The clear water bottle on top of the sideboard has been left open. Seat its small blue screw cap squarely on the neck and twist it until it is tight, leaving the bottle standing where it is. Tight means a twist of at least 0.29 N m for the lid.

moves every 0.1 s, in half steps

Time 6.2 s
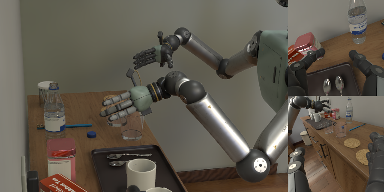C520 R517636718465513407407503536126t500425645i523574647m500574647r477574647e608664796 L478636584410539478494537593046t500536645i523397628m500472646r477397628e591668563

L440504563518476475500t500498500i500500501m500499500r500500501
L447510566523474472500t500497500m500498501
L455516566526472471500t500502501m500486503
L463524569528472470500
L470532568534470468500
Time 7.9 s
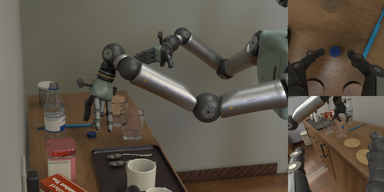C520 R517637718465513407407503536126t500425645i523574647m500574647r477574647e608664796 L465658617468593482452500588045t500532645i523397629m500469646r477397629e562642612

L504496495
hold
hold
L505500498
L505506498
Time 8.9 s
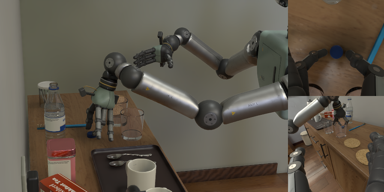C520 R517637718465513407407503536126t500425645i523574647m500574647r477574647e608664796 L466666617469593482452500588037t500529644i523402633m500474646r477402633e564648611

L503522499t500497501m500502501
L503516497t500496500m500505500
L503508497t500495500m500505500
R501498496501500503500t500501500i500499500m500499500r500499500 L503508497t500495500m500504500
R495492485507500515500t500505500i500495500m500495500r500495500
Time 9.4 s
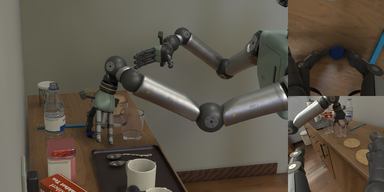C520 R517636718465513407407501536126t500425645i523573647m500573647r477573647e608664796 L466668618467593483452499588031t500527645i523402633m500479647r477402633e564650611

R485482471513500533500t500508500i500492500m500492500r500492500 L503506497t500495500
R474472450525500559500t500510500i500490500m500490500r500490500 L503502497t500498500m500502500
R464466431536500580500t500510500i500489500m500489500r500489500 L503492497t500486496i500497498m500520493r500497498
R458464420542500591500t500508500i500489500m500489500r500489500 L501464496t500475490i500501500m500536482r500501500
R454466418547500595500t500507499i500489499m500489499r500489499 L501432496t500473488i500504503m500538478r500504503
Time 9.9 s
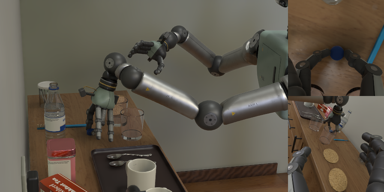C520 R507629701456514412429434525101t500438646i523557647m500557647r477557647e598660794 L466663617468593483452500588025t500524645i523402633m500482646r477402633e564648611

R455468416552500595500t500506499i500489499m500489499r500489499 L501408498t500480492i500506505m500529485r500506505
R454470414552500593500t500506500i500496500m500496500r500496500 L500398496499500502500t500487495i500507505m500520491r500507505
R454474414555500592500t500507499i500496500m500496500r500496500 L498398495495498507500t500493498i500507505m500511496r500507505
R452478413559498591500t500506500i500499500m500499500r500499500 L496398494491498514500t500494499i500507504m500510497r500507504
R450478412562498590500t500506501i500493500m500493500r500493500 L493398491488498521500i500507504r500507504
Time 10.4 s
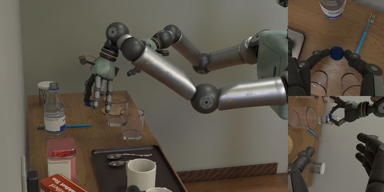C520 R493622678443515419506403477085t500446645i523549646m500549646r477549646e578654783 L464636616462590478451501587026t500525645i523412640m500481646r477412640e560634612

R450482412564500586500t500499500i500499500m500499500r500499500 L492402488486496525500t500493498i500507504m500512496r500507504
R451484411566500585500t500501500i500499500m500499500r500499500 L487404484484496526500i500507504r500507504
R451486411568498581500t500503499i500499500m500499500r500499500 L482406480483496528500m500511496
R451488411569498578500t500517499i500492500m500492500r500492500 L473412475485496528500
R450492412568500573500t500503500i500501500m500501500r500501500 L467422468486496527500
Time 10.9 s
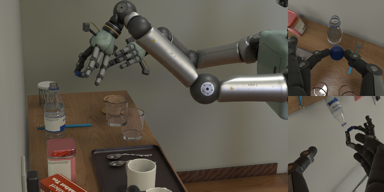C520 R479619655432516428563463432072t500454645i523544646m500544646r477544646e561646766 L458611611442573464447501585026t500525645i523419644m500481646r477419644e558623607

R451494411555504557500 L464442465487496523500
R451498411539506538500 L468464471491498518500
R451502411522510521500 L481482482494500511500t500492498m500512496
R451504411509514510500 Lt500493498m500511496
R452508411503516503500 L503498499
